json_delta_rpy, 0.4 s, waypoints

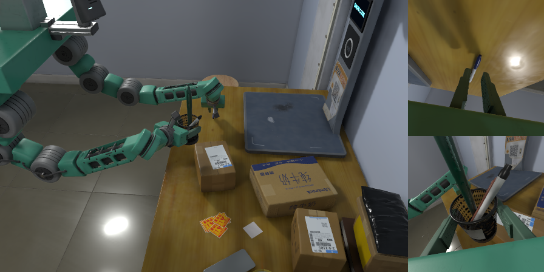R 534 -60 238, 46 83 -31, 88 -48 0, 75. L 606 334 29, 0 50 -86, -100 0 0, 23. Base. Camera 659 -985 963, -6 77 -64, 100 7 0

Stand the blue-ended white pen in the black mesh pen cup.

{"right": {"position": {"x": 0.0, "y": 0.0, "z": 0.3}, "grip": 0.67}, "left": {"position": {"x": 2.0, "y": -0.1, "z": -27.5}, "rotation": {"roll": 0.0, "pitch": -0.5, "yaw": -0.5}}, "base": {"forward": 0.0, "left": 0.1, "turn_left": 0.0}}
